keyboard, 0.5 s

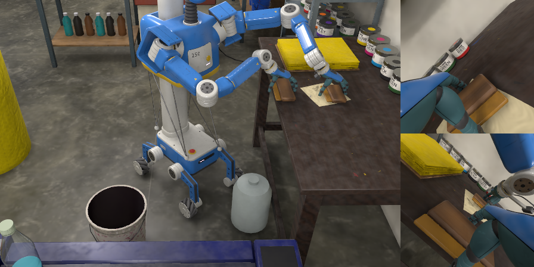R 406 1079 1714, 8 100 0, 100 -8 1, 96, tips 15 -15 122, 21 107 124, 4 107 124. L 648 1078 1677, 9 100 1, -100 9 -1, 96, tips 15 15 122, 21 -107 124, 4 -107 124. Base. Camera 1925, 0 62 78, 100 0 0

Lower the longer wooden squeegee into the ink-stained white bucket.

R> x16 thumb 0 19 2 index 0 -18 2 middle 0 -9 1 L> x18 thumb 0 -21 2 index 0 19 0 middle 0 12 0
